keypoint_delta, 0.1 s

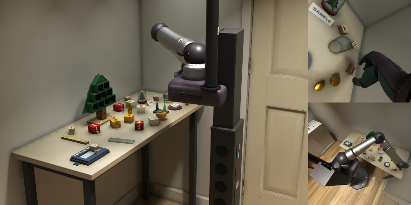R 175 789 2675, 32 93 19, -65 7 76, 31, tips 15 15 124, 15 78 125, 6 44 74, -10 40 66, -22 40 59. Base. Camera 863, 0 31 95, 100 1 0

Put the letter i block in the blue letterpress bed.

R505513515504499495501499504t500500500i500500500m500500500r500500500l500500500 B500500500
